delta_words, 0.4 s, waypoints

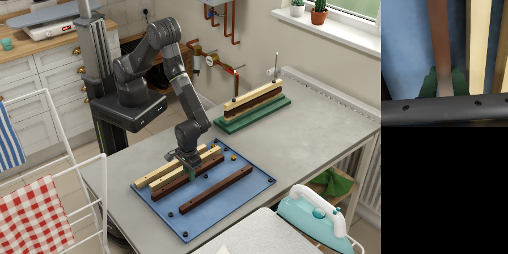R -49 1120 1160, 0 100 0, -63 0 78, 22. Base. Camera 1146, -2 60 80, 100 4 0

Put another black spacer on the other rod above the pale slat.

R right 1 up 15 away 1 close 22 B500500500
